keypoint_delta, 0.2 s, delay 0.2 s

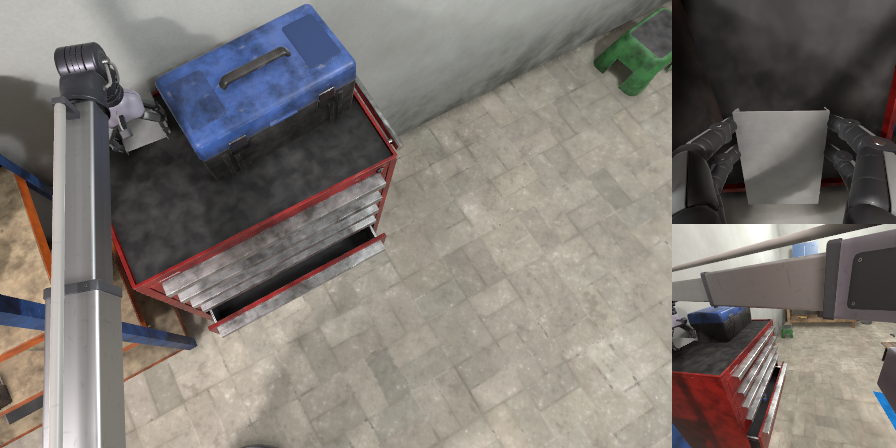R -462 902 531, 0 100 1, -90 1 -43, 94, tips 18 -57 147, 18 52 146, -18 52 146, -18 -58 147. Camera 1547, 0 95 32, 100 0 0

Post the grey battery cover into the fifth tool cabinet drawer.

R500498500486500494513500506t500525500i500465497m500464496r500535499
